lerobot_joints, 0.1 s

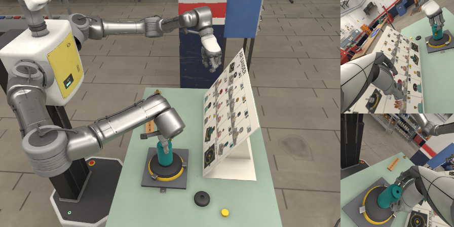R joints 71 70 -69 104 124 -67 -65, 578 -246 146, 0 -1 -100, -27 96 -1, 51, tips 13 17 134, 26 84 135, 7 84 135, -11 44 64. L joints 65 44 -37 92 79 -79 -5, 731 139 254, 0 0 -100, -54 84 0, 15, tips 16 -29 122, 18 -72 124, 7 -47 80, -11 -44 71. Torso joints 778. Base. Camera 729 -917 910, -13 74 -66, 99 14 -4
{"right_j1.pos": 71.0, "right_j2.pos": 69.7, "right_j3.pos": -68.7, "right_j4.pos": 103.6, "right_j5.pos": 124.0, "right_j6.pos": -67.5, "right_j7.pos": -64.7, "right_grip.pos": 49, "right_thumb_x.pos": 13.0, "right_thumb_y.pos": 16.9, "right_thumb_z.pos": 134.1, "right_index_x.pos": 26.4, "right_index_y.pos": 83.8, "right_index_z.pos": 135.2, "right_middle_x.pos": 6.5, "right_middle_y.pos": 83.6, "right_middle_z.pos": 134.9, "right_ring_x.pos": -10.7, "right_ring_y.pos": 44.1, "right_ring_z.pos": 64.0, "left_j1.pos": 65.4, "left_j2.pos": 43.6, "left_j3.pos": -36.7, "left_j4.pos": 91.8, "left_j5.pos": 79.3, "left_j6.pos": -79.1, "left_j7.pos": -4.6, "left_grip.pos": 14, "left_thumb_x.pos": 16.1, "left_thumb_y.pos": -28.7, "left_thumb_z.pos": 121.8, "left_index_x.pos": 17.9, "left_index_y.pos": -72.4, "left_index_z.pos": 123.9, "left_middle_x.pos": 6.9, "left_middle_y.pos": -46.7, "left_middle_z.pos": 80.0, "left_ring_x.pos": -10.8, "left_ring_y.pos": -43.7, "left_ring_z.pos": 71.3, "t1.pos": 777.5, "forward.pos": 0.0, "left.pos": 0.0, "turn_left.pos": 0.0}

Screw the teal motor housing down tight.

{"right_j1.pos": 71.5, "right_j2.pos": 76.6, "right_j3.pos": -74.2, "right_j4.pos": 114.4, "right_j5.pos": 112.9, "right_j6.pos": -48.2, "right_j7.pos": -37.1, "right_grip.pos": 34, "right_thumb_x.pos": 13.9, "right_thumb_y.pos": 34.4, "right_thumb_z.pos": 131.5, "right_index_x.pos": 24.8, "right_index_y.pos": 74.2, "right_index_z.pos": 133.6, "right_middle_x.pos": 6.3, "right_middle_y.pos": 76.1, "right_middle_z.pos": 133.4, "right_ring_x.pos": -10.7, "right_ring_y.pos": 44.6, "right_ring_z.pos": 62.0, "left_j1.pos": 65.5, "left_j2.pos": 43.5, "left_j3.pos": -36.7, "left_j4.pos": 91.6, "left_j5.pos": 79.3, "left_j6.pos": -79.1, "left_j7.pos": -4.7, "left_grip.pos": 14, "left_thumb_x.pos": 16.2, "left_thumb_y.pos": -28.6, "left_thumb_z.pos": 121.8, "left_index_x.pos": 17.9, "left_index_y.pos": -72.4, "left_index_z.pos": 123.9, "left_middle_x.pos": 6.9, "left_middle_y.pos": -46.8, "left_middle_z.pos": 80.2, "left_ring_x.pos": -10.9, "left_ring_y.pos": -43.9, "left_ring_z.pos": 71.0, "t1.pos": 777.5, "forward.pos": 0.2, "left.pos": -0.1, "turn_left.pos": 0.0}
